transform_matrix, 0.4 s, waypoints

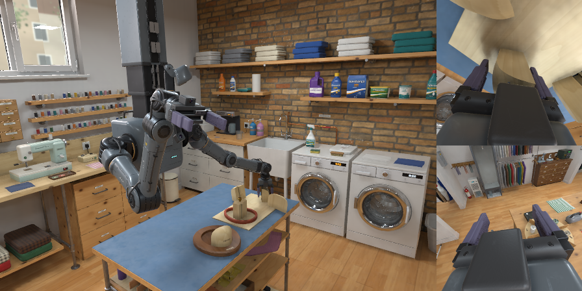R 684 -377 786, 95 -24 -21, -22 -97 10, 94. L 186 834 52, 1 0 -100, -83 -56 0, 84. Base. Camera 1154 -928 903, -60 76 -23, 79 61 -3
right matrix: 0.228 -0.222 0.948 0.684 0.052 -0.969 -0.240 -0.377 0.972 0.104 -0.209 0.786; gripper: 0.094
left matrix: 0.563 -0.827 0.005 0.186 -0.827 -0.563 -0.004 0.834 0.006 -0.002 -1.000 0.052; gripper: 0.084
base: 0.000 0.000 0.000

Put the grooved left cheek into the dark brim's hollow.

right matrix: 0.228 -0.223 0.948 0.684 0.051 -0.969 -0.240 -0.377 0.972 0.103 -0.209 0.786
left matrix: 0.562 -0.827 -0.001 0.186 -0.827 -0.562 0.002 0.834 -0.002 0.000 -1.000 0.045; gripper: 0.026
